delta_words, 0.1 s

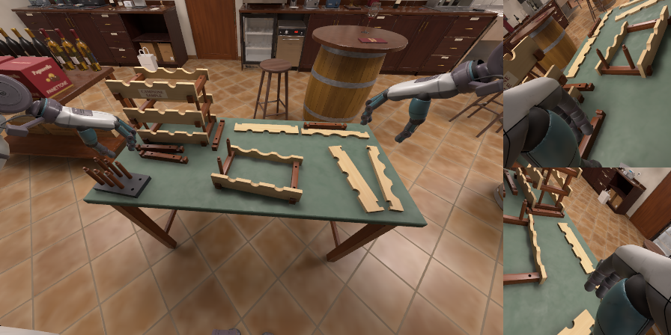R 400 317 425, -1 100 0, -57 -1 82, 84, tips 21 5 153, 30 110 155, 6 110 154. L -450 405 422, 1 100 2, -79 2 -62, 39, tips 22 -28 153, 30 -87 155, 6 -88 155. Base. Head 5 50. Camera 592, 0 77 64, 100 0 0

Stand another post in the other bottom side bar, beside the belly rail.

R right 0 tipaway 0 open 1t500500500i500500500m500500500 L left 42 down 13 near 1 tipaway 0 open 1t500500500i500500500m500500500 B500500500 E500500
